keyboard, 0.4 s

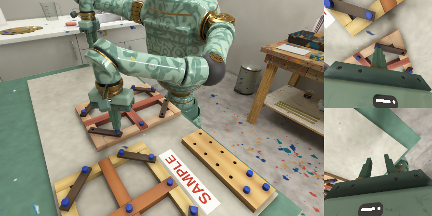R -339 314 940, -1 100 0, 18 0 98, 36. L -132 383 424, 0 100 0, -99 0 16, 0. Base. Camera 454, 1 60 80, 100 -1 0

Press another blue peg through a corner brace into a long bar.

L> f5 w1
